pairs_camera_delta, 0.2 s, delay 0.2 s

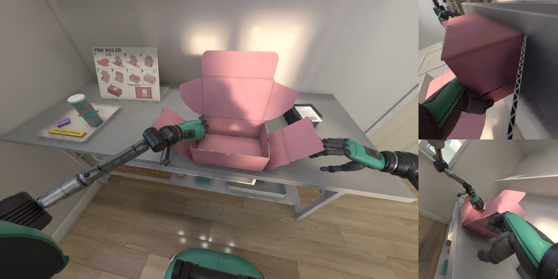R 366 74 463, -57 32 76, -69 -68 -23, 56, tips 15 11 125, 21 83 125, 4 83 125, -13 84 122, -28 86 109. L -43 -58 606, 12 -43 89, -99 -12 8, 0, tips 14 -40 124, 20 -53 125, 4 -53 125, -13 -49 122, -27 -50 109. Base. Head 10 38. Camera 1264, -3 -68 -73

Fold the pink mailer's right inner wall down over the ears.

R: position x=-58 y=-45 z=+28 rotation rx=+3.6 ry=-7.8 rz=+3.2 grip=+1 thumb thumb_x=+0 thumb_y=+0 thumb_z=+0 index index_x=+0 index_y=+0 index_z=+0 middle middle_x=+0 middle_y=+1 middle_z=+0 ring ring_x=+0 ring_y=+0 ring_z=+0 little little_x=+0 little_y=+0 little_z=+0 | L: position x=-2 y=+3 z=+8 rotation rx=-0.4 ry=-0.3 rz=+0.0 thumb thumb_x=+5 thumb_y=-20 thumb_z=-8 index index_x=-1 index_y=+13 index_z=-5 middle middle_x=-1 middle_y=+4 middle_z=-2 ring ring_x=+1 ring_y=+3 ring_z=-2 little little_x=-1 little_y=-1 little_z=+0 | base forward=+0 left=+0 turn_left=+0.0
